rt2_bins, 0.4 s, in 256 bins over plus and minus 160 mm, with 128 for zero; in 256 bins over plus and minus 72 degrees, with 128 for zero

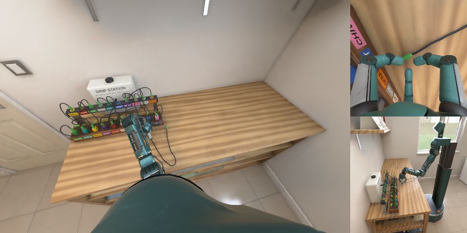R 541 62 26, 0 0 -100, -76 65 0, 24, tips 0 -20 136, 18 10 136, -18 10 136. Base. Camera 105 -18 710, 62 -15 -77, -24 -97 0

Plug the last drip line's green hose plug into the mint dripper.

0 124 123 111 128 128 128 213 128 128 128 128 128 128 128 128 128 128 128 128
